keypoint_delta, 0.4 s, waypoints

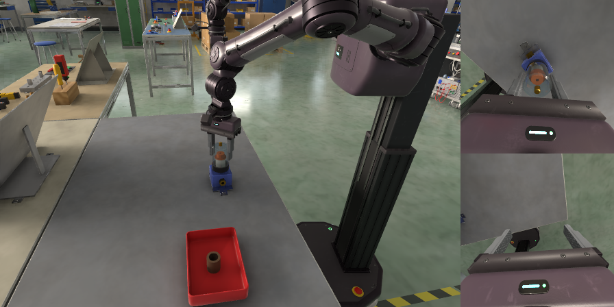R -51 275 1191, 0 100 0, -2 0 100, 110. L -21 432 734, 0 100 0, -88 0 48, 50. Camera 1400, 1 51 86, 100 -2 0

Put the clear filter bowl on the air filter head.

R500500500499501501499500501 L501502500523499512476499485
